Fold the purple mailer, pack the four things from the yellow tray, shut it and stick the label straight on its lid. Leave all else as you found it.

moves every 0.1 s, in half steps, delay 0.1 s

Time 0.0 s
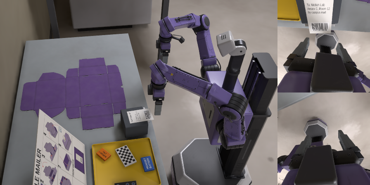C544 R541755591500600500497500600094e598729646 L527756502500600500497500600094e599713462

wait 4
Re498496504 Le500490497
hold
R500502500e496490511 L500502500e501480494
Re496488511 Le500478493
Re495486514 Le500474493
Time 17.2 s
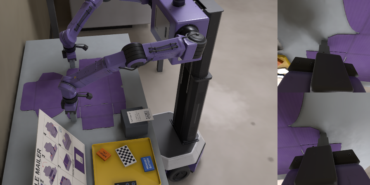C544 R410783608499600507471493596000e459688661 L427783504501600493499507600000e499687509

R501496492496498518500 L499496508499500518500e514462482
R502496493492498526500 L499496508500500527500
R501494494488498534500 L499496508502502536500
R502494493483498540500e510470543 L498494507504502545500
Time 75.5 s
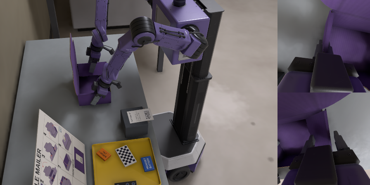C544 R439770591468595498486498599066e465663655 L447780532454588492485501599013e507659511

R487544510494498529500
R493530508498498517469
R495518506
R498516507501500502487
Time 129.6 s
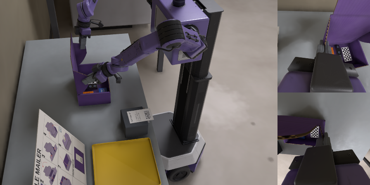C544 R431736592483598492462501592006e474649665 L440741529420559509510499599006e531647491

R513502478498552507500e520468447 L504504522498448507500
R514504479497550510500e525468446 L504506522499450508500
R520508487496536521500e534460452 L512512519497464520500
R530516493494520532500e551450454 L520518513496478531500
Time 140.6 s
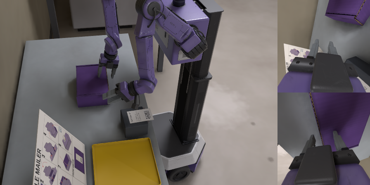C544 R462766568478597497404477486062e470660635 L467750507413550503550585516034e514642530

L514512489471520482500e510488507
hold
L505504496492506493500
hold
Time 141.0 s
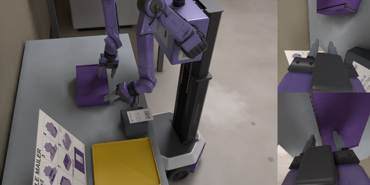C544 R462766568478597497404477486062e470660635 L469752505419558504558581499034e516640530

hold
hold
R497468502499500498497e500490520
R489440508500502497491e503478538
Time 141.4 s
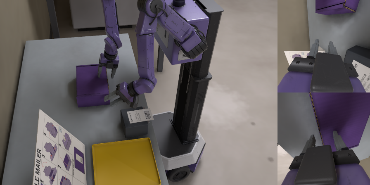C544 R462766568478597497404477486062e470660635 L469752505419559504559581498034e516640530

R461432532501506494500e496478565
R432446559501510492493e488492584
R403468580500512490500e482508596
R388484591499514488493e480520597
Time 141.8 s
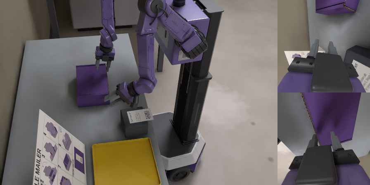C544 R455756573480598498403480489046e469657643 L469752505419559504559581498034e516640530

R383490595500514487500e484526592
R381490594502514489493e488530584
R382488596502514489500
R383486595502514489496
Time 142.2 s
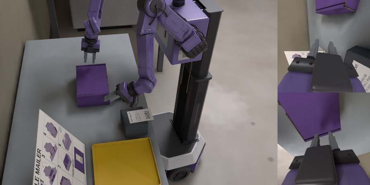C544 R437754588487599499401487496032e466660658 L469752505419559504559581498034e516640530

R383484595502514489500
R382484596502514489500e494532542
R382484596500514490500e491536532
R382486596500514490500e490538520
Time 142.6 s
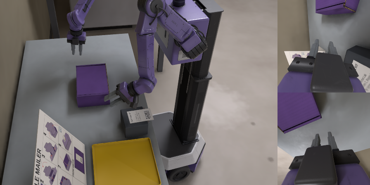C544 R419752602493600500400493503028e465665667 L469752505419559504559581498034e516640530

R382484596500514490500e486540505
R388486591500512490500
R419490565
R455494536500506497500
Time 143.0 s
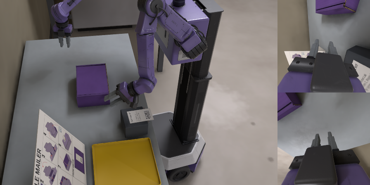C544 R401749617499600500401499510028e464671669 L469752505419559504559581498034e516640530

R481496514502502499500
R495498504
hold
R500500500
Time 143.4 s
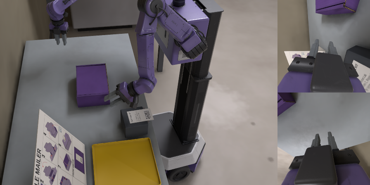C544 R397749620501600500401501512028e463673667 L469752505419559504559581498034e516640530

B499500501
B492500507
B479500518
B464499531
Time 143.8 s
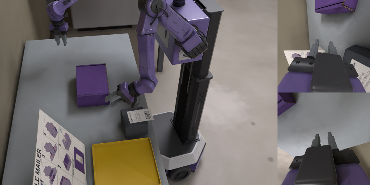C544 R398750618501600500401501510028e463673667 L472752504419559503559581498034e518640530

R512490499 L513494500 B451498541
B443498547
R506494498 B441498548
B443498548
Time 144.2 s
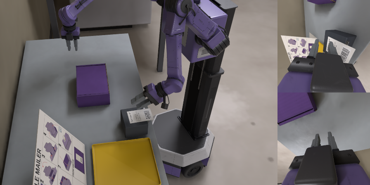C544 R418749604500600500400500498028e474673661 L506752500419559493558581506034e544640532

L496502501 B449498544
B460499534
R497502500 B474499522
L493502498 B488500509
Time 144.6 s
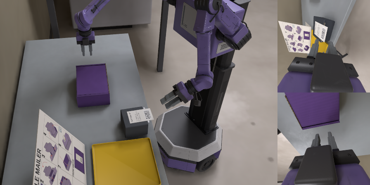C544 R438748594500600500401500486028e488673656 L537751501421558483557581512034e573640537

R491506502 L489504498
hold
hold
R504498502
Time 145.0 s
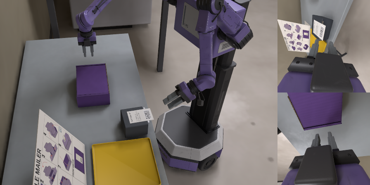C544 R438749593501600501401501486028e490673656 L537752501421559483558581513034e577640538

hold
hold
hold
R497502500
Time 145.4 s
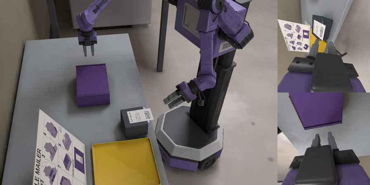C544 R439749593500600500401500485028e490673656 L538752501421559483557581513034e577640538

hold
hold
hold
hold
